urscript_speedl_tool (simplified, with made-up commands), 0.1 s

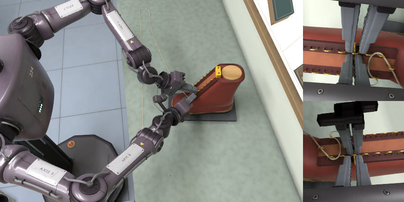R 87 942 568, 59 31 75, 49 -87 -3, 8. L 99 946 605, 87 49 -5, -49 87 1, 3. Base. Camera 1103, -7 86 51, 100 8 0

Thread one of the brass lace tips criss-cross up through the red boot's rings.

right: speedl(in_tool([0.000, 0.002, 0.036, 0.00, 0.00, 0.00]), a=5)
right: rq_move(234)
left: speedl(in_tool([0.000, 0.000, 0.000, 0.00, 0.00, 0.00]), a=5)
left: rq_move(254)
set_base([0.000, 0.000, 0.00])
